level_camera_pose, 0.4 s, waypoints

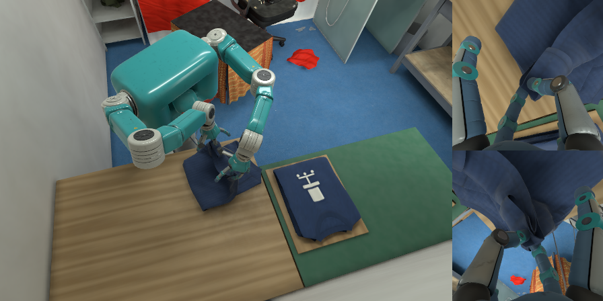R -54 958 601, 14 99 -2, -44 8 89, 0, tips 0 -5 121, 75 0 122, 0 7 125, -76 0 122. L 28 958 438, -28 94 -20, -44 6 89, 0, tips 0 8 121, 75 0 122, 0 -4 124, -75 0 122. Base. Camera 1132, 0 86 50, 100 0 0
R486740400514599498456508589000t500500500i500500500m500500500r500500500 L507739359472594480456506589000t500500500i500500500m500500500r500500500 B500500500

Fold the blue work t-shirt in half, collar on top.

R481730394521598499456510589000t500529475m500458451 L499730358472594480456506589000t500473479m500541451
